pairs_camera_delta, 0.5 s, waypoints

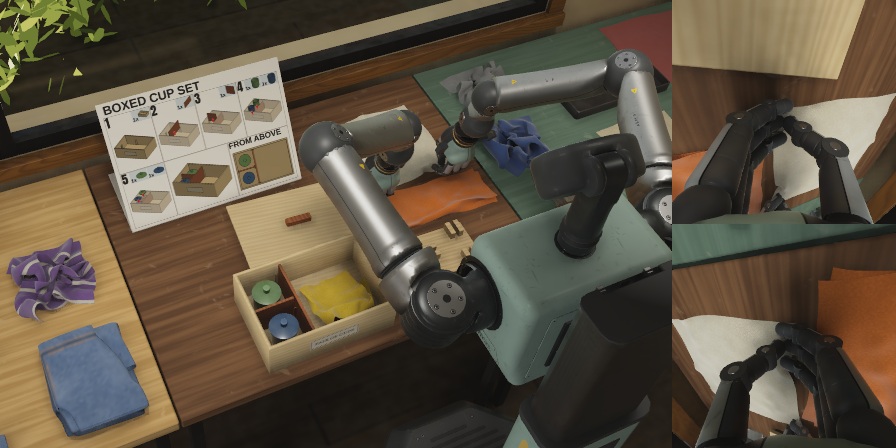R 265 -151 2100, -20 34 92, 38 89 -24, 0, tips 0 -7 145, 23 0 145, 0 6 148, -23 0 145. L 84 -87 2037, -19 33 92, -38 -89 24, 0, tips 0 7 144, 23 1 145, 0 -6 147, -23 -2 145. Base. Camera 1554, 5 -62 -78

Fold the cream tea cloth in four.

R: position x=-1 y=-19 z=-7 rotation rx=-2.6 ry=+1.0 rz=-1.0 grip=+45 thumb thumb_x=+0 thumb_y=-25 thumb_z=+1 index index_x=+0 index_y=+30 index_z=+2 middle middle_x=+0 middle_y=+24 middle_z=-1 ring ring_x=+0 ring_y=+30 ring_z=+2 | L: position x=+0 y=-20 z=-7 rotation rx=-2.7 ry=+0.7 rz=-0.7 grip=+45 thumb thumb_x=+0 thumb_y=+25 thumb_z=+1 index index_x=+0 index_y=-30 index_z=+2 middle middle_x=+0 middle_y=-23 middle_z=+0 ring ring_x=+0 ring_y=-29 ring_z=+2 | base forward=+0 left=+0 turn_left=+0.0
